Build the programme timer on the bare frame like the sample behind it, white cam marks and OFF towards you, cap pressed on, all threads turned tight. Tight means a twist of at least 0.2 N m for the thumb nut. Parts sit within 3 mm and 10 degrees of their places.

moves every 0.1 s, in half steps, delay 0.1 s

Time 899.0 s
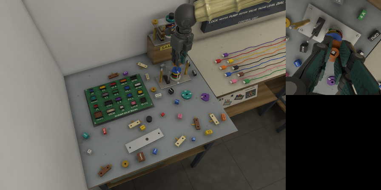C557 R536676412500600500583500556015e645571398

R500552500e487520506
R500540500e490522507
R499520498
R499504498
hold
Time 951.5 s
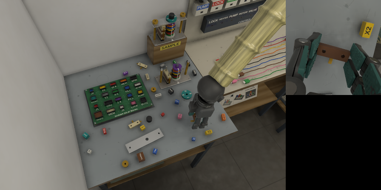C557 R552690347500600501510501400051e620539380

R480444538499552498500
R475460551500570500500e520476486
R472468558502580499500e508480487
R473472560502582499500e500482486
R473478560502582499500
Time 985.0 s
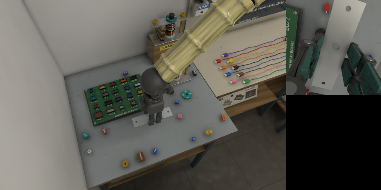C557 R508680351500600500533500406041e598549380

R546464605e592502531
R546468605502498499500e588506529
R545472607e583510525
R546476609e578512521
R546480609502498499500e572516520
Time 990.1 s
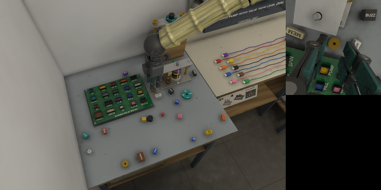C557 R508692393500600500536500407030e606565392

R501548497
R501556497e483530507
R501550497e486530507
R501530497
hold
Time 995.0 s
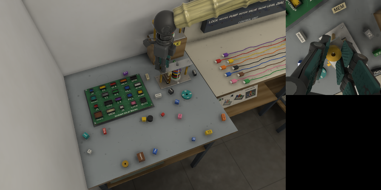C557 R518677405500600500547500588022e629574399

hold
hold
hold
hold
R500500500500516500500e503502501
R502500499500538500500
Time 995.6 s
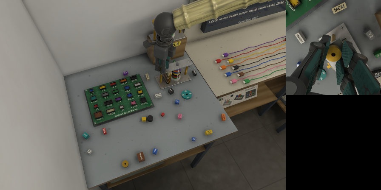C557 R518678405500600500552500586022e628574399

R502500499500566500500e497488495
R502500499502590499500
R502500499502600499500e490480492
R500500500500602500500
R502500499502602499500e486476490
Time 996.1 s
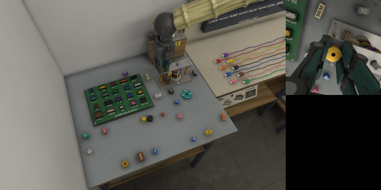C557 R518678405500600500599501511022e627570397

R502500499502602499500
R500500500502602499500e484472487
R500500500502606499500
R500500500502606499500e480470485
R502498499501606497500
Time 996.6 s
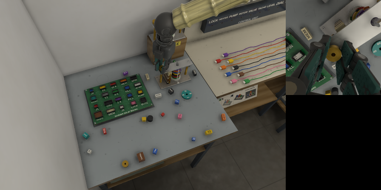C557 R518678405499600500564500423022e622562394

R502498499500606500500
R502498499502608499500e472464478
R500498500501606497500
R500498500499606498500
R500498500501606497500e465460471
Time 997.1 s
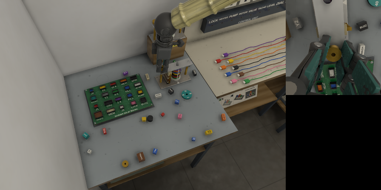C557 R518678405499600500477500403021e615552387

R500498500501608497500
R502498499502608499500e462460466
R502498499502608499500
R500498500500608500500
R500498500501606497500e448462456
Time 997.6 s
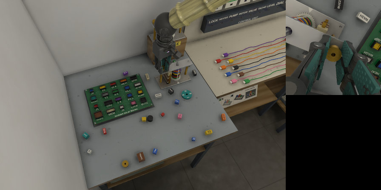C557 R518678405499600500405499470021e604541378

R500498500501606497500
R500498500502606499500e447468451
R500498500502574499500
R500498500501530497500
hold
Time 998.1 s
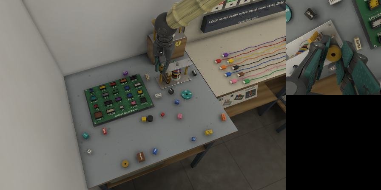C557 R518678405500600500409500542021e594535369

hold
R502498499500454500510
R502498499500412500509
R500498500499398498500e548532545
R500498500500396500500
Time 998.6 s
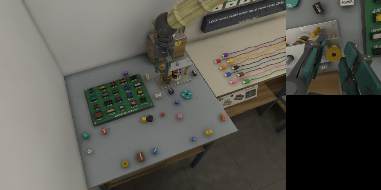C557 R518677405500600500402500481031e601539375

R499500498500396500500e547538543
R499500498500398500500
R500500500500398500500e541540538
R500500500500398500500
R500500500498398501500e536538531
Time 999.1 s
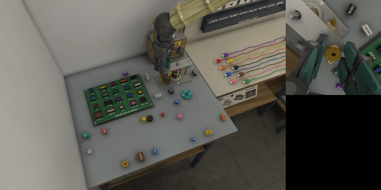C557 R518677405500600500453500412031e613549385

R501500497498398501500e532540529
R499500498500398500500e530538526
R499500498500398500500
R499500498500398500500e525536522
R501500497500398500500
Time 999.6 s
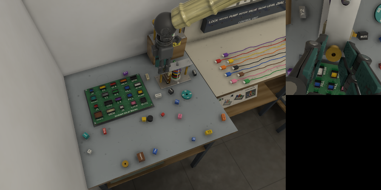C557 R518677405500600500547500412031e620559392

R502500499500396500500
R500500500498398501500e519532516
R499500498498398501500
R500500500500398500500e517532515
R499500498500398500500
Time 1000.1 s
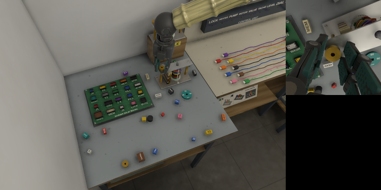C557 R518678405500600500600500500031e625568397

R499500498500398500500e514524510
R499500498500396500500
R499498498500412500485e510520508
R500500500500484500500
R502500499500562500500e495490496
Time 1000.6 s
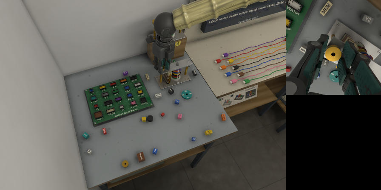C557 R518677405500600500582500557022e628572398

R502500499500598500500
R502500499500606500500e489476491
R502500499500606500500
R502500499500604500490e485474489
R502500499502602499500
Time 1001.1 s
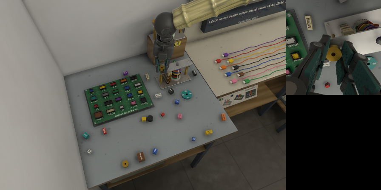C557 R518678405500600500594500466022e625566396

R502500499502604499500e483472485
R500500500500606500500
R502500499500604500500
R502500499501604497500e475466481
R500500500501604497500
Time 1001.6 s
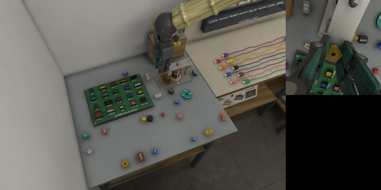C557 R518678405500600500513500401022e619557391

R500500500502602499500e471464476
R500500500502602499500
R500500500499602498500
R500500500502604499500e464462469
R500500500502604499500
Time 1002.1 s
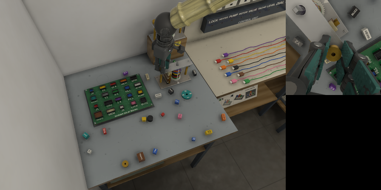C557 R518678405499600500431500427022e611547384

R500500500499602498500
R500500500501602497500e456464460
R500498500502602499500
R500498500502602499500
R500498500501596497500e450470456
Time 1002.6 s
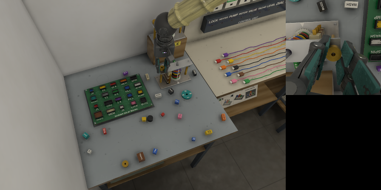C557 R518678405499600500401499517022e599538373

R500498500502558499500
R500498500502520499500
hold
hold
R500498500500454500510
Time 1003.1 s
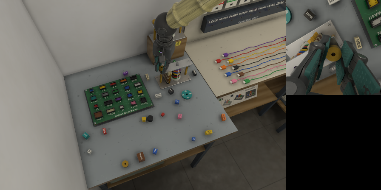C557 R518678405499600500409499542022e595535370

R500498500500412500509e543526541
R502500499500398500500
R502502499500398500500e546536541
R499500498500396500500e546540541
R499498498500396500500e543540538
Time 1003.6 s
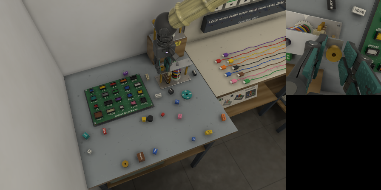C557 R518677405500600500417500445031e607544381

R500500500500398500500
R500502500500398500500e536540534
R499500498500398500500
R501500497500398500500e531538527
R499498498500398500500
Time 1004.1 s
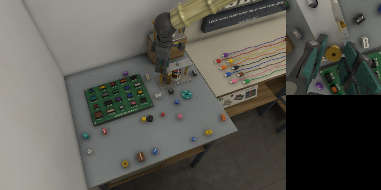C557 R518678405500600500500500400031e617554389

R500500500498396501500e528536522
R500500500498398501500e528536522
R500502500500398500500
R499500498500398500500e519532516
R499500496500398500500
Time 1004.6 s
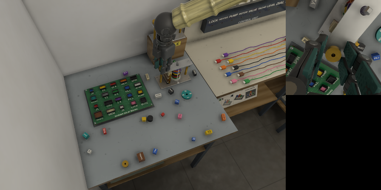C557 R518678405500600500583500444031e623564395

R500498500498398501500e519530514
R500498500498398501500
R500500500500398500500e515526511
R499500498500396500500
R499502498500396500500e512526511
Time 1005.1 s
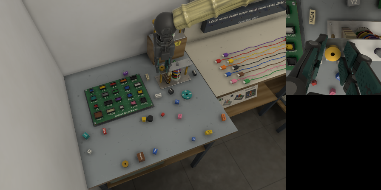C557 R518678405500600500596500529031e627571398

R499498498500412500484
R502500499500486500500
R500500500500564500500e497488495
R500500500500596500500
R500500500500604500500e489478491
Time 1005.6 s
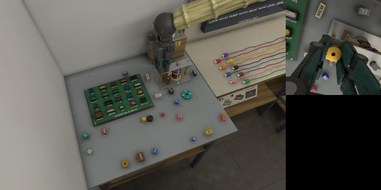C557 R518678405500600500597500524022e627571398

R500500500502604499500
R500500500502602499490e488474489
R500500500502604499500
R502500499502604499500e483470485
R502498499502602499500
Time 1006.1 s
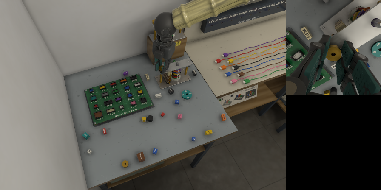C557 R518678405499600500573500431022e623563395

R500498500500602500500e479468483
R500498500501604497500
R500498500501602497500e474466479
R500498500502602499500
R502498499502604499500e473464475
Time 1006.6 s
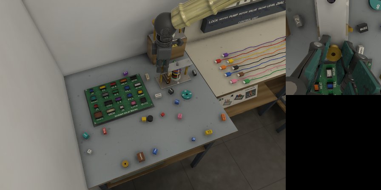C557 R518678405500600500484500401022e617554389

R502498499500602500500
R502498499500602500500
R500498500501602497500e460460467
R500498500501602497500
R500498500502602499500e457462462
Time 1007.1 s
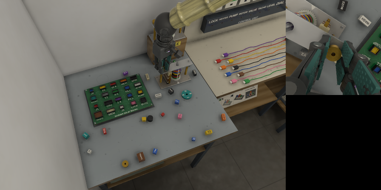C557 R518678405499600500409499459022e607544381

R502498499502602499500
R502498499501602497500
R500498500501596497500e450470456
R500498500502558499500
R500498500502520499500
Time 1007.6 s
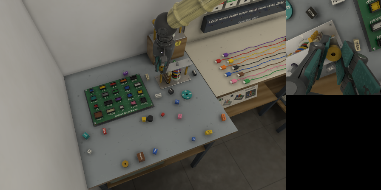C557 R518678405499600500409499541022e597536371

hold
hold
R500498500501456497510
R500498500501412497509e541526538
R502498499500398500500
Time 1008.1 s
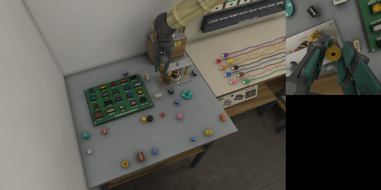C557 R518677405500600500400500501031e600539375

R502502499498398501500
R499500498498398501500e546540541
R499498498500396500500
R502500499500398500500e538540534
R499500498500398500500
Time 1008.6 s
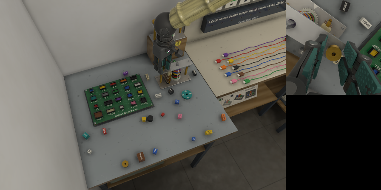C557 R518678405500600500444500417031e612549385

R499502498500398500500e532540529
R499500498500398500500
R500500500498398501500e530538526
R500498500498398501500
R500500500500398500500e524534520
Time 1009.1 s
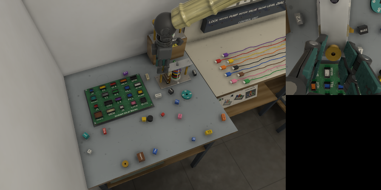C557 R518677405500600500529500404031e620559392

R499500498500398500500
R499500498500396500500e519532516
R501500497500398500500
R502500499500398500500e516530513
R499500498498396501500
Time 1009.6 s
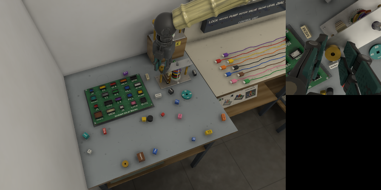C557 R518678405500600501596500471031e625567396

R500500500498398501500e515528511
R500500500500398500500
R499500498500398500500e511524509
R499498498500412500484
R500500500500484500500
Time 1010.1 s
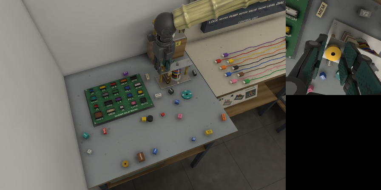C557 R518678405500600500580500561023e628574399

R499500498500562500500e495488496
R500498500500598500500
R500498500502604499500e489476491
R500498500502604499500
R500498500502604499490e485474489
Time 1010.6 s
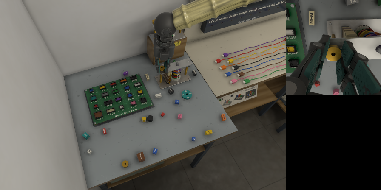C557 R518678405500600500597500475022e626569397

R500498500502604499500
R500498500502602499500
R500498500502602499500e483470485
R500498500502602499500
R502498499499602498500
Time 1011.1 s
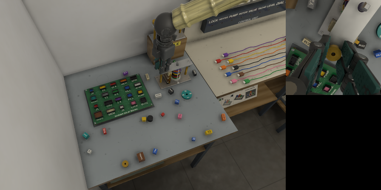C557 R518678405499600500532500405022e621561393

R500498500499602498500e476466480
R502498499501604497500e476468480
R502498499501602497500
R502498499501602497500e469462473
R502498499501602497500
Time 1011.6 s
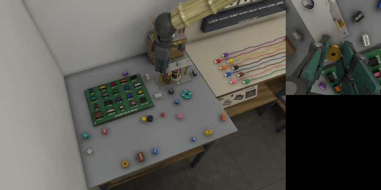C557 R518678405499600500447500415022e614551387

R502498499502604499500e463462467
R502498499502602499500
R502498499501602497500
R502498499501604497500e453462460
R502496499502602499500
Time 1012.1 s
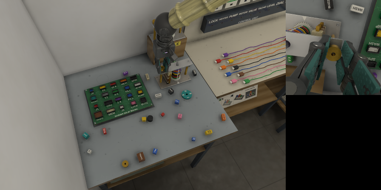C557 R518678405499600500400499507022e604541378

R502496499502594499500
R500496500501558497500e469480473
R500496500501520497500
hold
hold
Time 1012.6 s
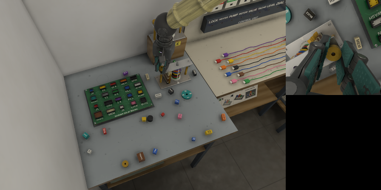C557 R518678405500600500409500542022e597537372

R502496499500456500510
R502496499500412500509e542528536
R502498499499398498500
R500502500500396500500e545540544
R497500499500398500500
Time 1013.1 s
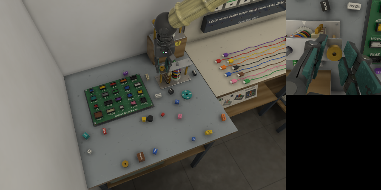C557 R518678405500600500407500462031e607543380

R499500498500398500500e542540536
R502500499500398500500
R502500499500398500500e536540531
R499500498498398501500
R499500498498398501500
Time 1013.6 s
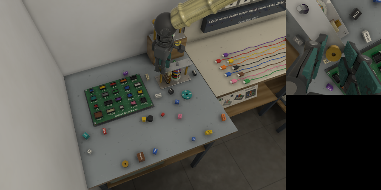C557 R518678405500600500470500404031e617554389

R499500498500398500500e525536522
R499498498500398500500
R500500500500396500500e522532518
R500500500500398500500
R499502498500398500500e519532516
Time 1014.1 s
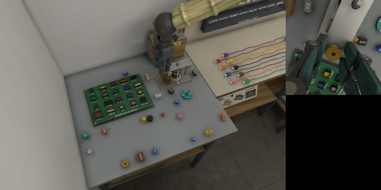C557 R518678405500600500571500429031e623563394

R499500498498398501500
R502500499498398501500e516530513
R500498500500398500500
R499498498500398500500e512526511
R498500497500396500500
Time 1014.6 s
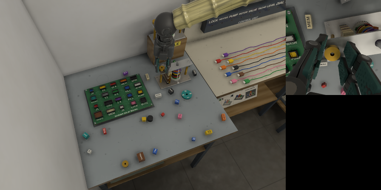C557 R518677405500600500600500510031e627571398

R500500500500398500500e512528511
R500500500500412500484
R502500499500484500500
R499498498500562500500e494486495
R500498500500598500500
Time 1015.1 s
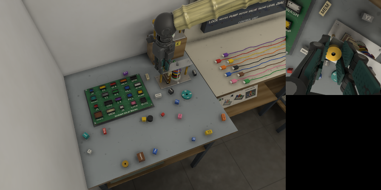C557 R518678405500600500591500542022e628573399

R500498500500604500500e489476491
R500498500502604499500
R500498500502602499490e488474489
R500498500502602499500
R502498499502604499500e484472487
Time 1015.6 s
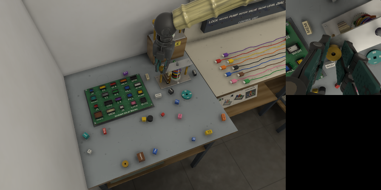C557 R518678405499600500585500448022e625566396

R502498499502604499500
R502498499501604497500e481468484
R502498499501602497500
R502498499501602497500e478466482
R502498499501602497500
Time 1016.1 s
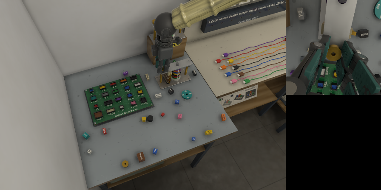C557 R518678405499600500504500400022e620558392

R502498499502604499500e471464476
R502496499502604499500
R502496499499602498500
R502496499499602498500e464462469
R502496499501602497500e464464469
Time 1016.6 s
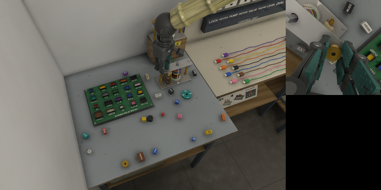C557 R518678405499600500413499450022e611548384

R502496499501602497500
R502496499502602499500e454460459
R502496499502604499500
R502496499501596497500e452466458
R500496500501560497500
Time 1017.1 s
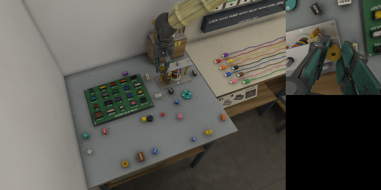C557 R518678405499600500408499539022e600538374

hold
hold
hold
R502496499502456499510e520514518
R502496499502412499509
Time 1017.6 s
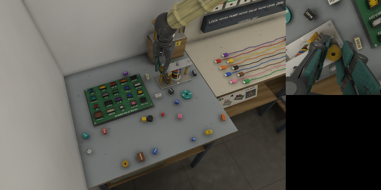C557 R518678405500600501402500520030e600539374

R502496499499398498500e546536541
R499500498499396498500
R497502499500398500500e542540539
R499500498498398501500
R502500499498398501500
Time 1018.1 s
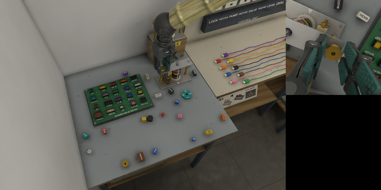C557 R518677405500600500422500437031e612549385

R500500500500398500500e532540529
R499500498500398500500
R499500498500398500500
R502500499500398500500e525536522
R500500500500398500500
